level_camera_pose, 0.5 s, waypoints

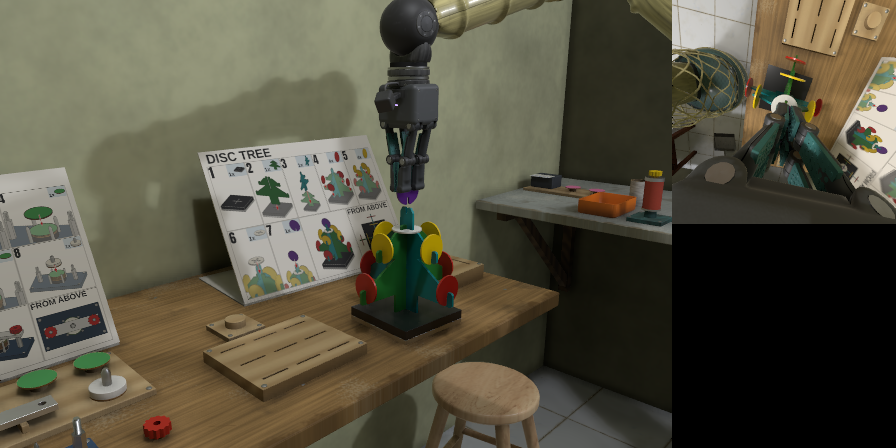R 110 169 908, 0 100 -1, -62 1 78, 2. Camera 411, 0 25 97, 100 2 0
R527542477500600499438501578002

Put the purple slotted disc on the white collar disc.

R527545477500600499438501578000
